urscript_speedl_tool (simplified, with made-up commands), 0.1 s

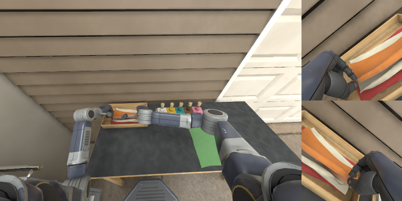R -77 589 413, -10 99 11, -14 -12 98, 0, tips 13 48 122, 16 61 124, 7 45 63, -10 43 56, -22 42 51. L -278 591 423, 10 99 11, -6 12 -99, 0, tips 15 -38 123, 17 -52 124, 7 -45 62, -10 -43 56, -22 -42 51. Base. Camera 671, 0 72 70, 100 0 0

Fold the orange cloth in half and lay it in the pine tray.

right: speedl(in_tool([0.006, 0.059, -0.074, 0.00, 0.00, 0.00]), a=5)
right: rq_move(255)
right: set_thumb([0.000, 0.000, 0.000])
right: set_index([0.000, 0.000, 0.000])
right: set_middle([0.000, 0.000, 0.000])
right: set_ring([0.000, 0.000, 0.000])
right: set_little([0.000, 0.000, 0.000])
left: speedl(in_tool([0.000, -0.035, -0.092, 0.00, 0.00, 0.00]), a=5)
left: rq_move(255)
left: set_thumb([0.000, 0.000, 0.000])
left: set_index([0.000, 0.000, 0.000])
left: set_middle([0.000, 0.000, 0.000])
left: set_ring([0.000, 0.000, 0.000])
left: set_little([0.000, 0.000, 0.000])
set_base([0.000, 0.000, 0.00])
